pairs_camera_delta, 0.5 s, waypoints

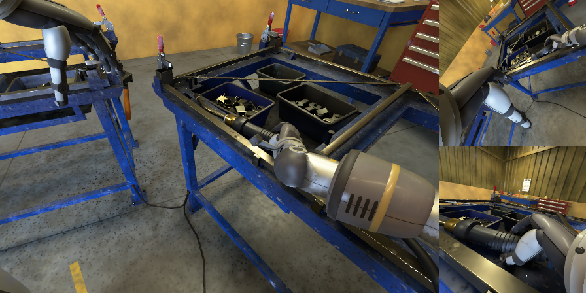R 140 -22 593, -27 12 96, 61 -75 26, 41, tips 13 10 105, 17 63 105, 4 63 105, -10 63 102, -23 69 93. L -181 -91 310, 0 74 67, -41 61 -68, 81, tips 13 10 103, 18 -89 104, 3 -90 105, -11 -90 102, -24 -88 86. Camera 521, 0 -74 -67

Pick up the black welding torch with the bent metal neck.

R: position x=+0 y=+0 z=+0 grip=-9 thumb thumb_x=+0 thumb_y=+0 thumb_z=+0 index index_x=+0 index_y=-11 index_z=+0 middle middle_x=+0 middle_y=-10 middle_z=+0 ring ring_x=+0 ring_y=-10 ring_z=+0 little little_x=+0 little_y=+6 little_z=-2 | L: position x=+0 y=+0 z=+0
